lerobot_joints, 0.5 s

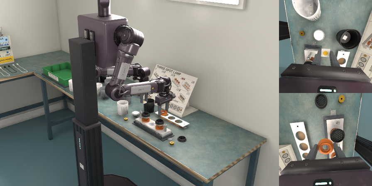R joints -25 -4 9 114 -27 -89 -73, 316 -236 130, 0 0 -100, -100 -1 0, 53. L joints -1 -3 -31 91 -54 -93 -4, 336 -24 130, 0 0 -100, 100 1 0, 29. Torso joints 944. Base. Camera -928 -1471 1018, 59 70 -40, 76 -64 0
{"right_j1.pos": -24.9, "right_j2.pos": -4.1, "right_j3.pos": 9.5, "right_j4.pos": 114.4, "right_j5.pos": -27.4, "right_j6.pos": -88.9, "right_j7.pos": -73.2, "right_grip.pos": 48, "left_j1.pos": -0.7, "left_j2.pos": -2.6, "left_j3.pos": -31.4, "left_j4.pos": 91.2, "left_j5.pos": -53.7, "left_j6.pos": -93.2, "left_j7.pos": -4.1, "left_grip.pos": 26, "t1.pos": 944.3, "forward.pos": 0.0, "left.pos": 0.0, "turn_left.pos": 0.0}

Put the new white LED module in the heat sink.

{"right_j1.pos": -24.7, "right_j2.pos": -3.9, "right_j3.pos": 9.1, "right_j4.pos": 114.2, "right_j5.pos": -27.3, "right_j6.pos": -89.0, "right_j7.pos": -72.9, "right_grip.pos": 40, "left_j1.pos": -0.6, "left_j2.pos": -2.7, "left_j3.pos": -31.1, "left_j4.pos": 91.1, "left_j5.pos": -53.8, "left_j6.pos": -93.1, "left_j7.pos": -4.3, "left_grip.pos": 17, "t1.pos": 944.3, "forward.pos": -51.6, "left.pos": -121.1, "turn_left.pos": 0.0}
